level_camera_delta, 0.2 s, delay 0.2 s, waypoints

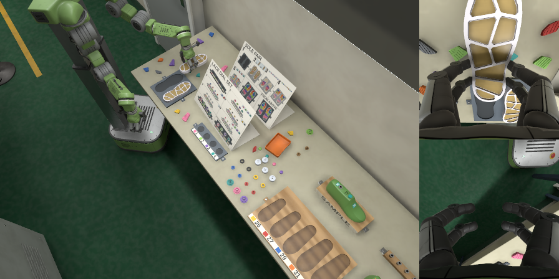R -523 1532 942, 0 100 0, 17 0 99, 42, tips 18 -29 131, 18 29 131, -18 29 131, -18 -29 131. L -245 1522 1366, 1 100 0, 58 -1 -82, 57, tips 18 36 146, 18 -37 146, -18 -37 147, -18 38 147. Base. Camera 1593, -7 88 48, 100 8 0

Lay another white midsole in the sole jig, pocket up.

R501500500500500500501t500499500i500500500m500500500r500500500 L446500469500501501486t500488497i500519496m500519496r500479496 B500500500
